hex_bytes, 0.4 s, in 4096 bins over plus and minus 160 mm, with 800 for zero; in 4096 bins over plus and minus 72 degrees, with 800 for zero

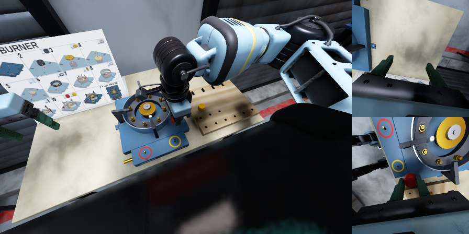R -2 347 214, 0 100 0, -37 0 93, 31. L -415 317 150, 0 100 0, -93 0 -37, 87. Base. Head -22 58. Camera 453, 0 85 53, 100 0 0

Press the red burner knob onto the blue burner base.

C6D69B756800800800FF480080080080080080035D800800800800800
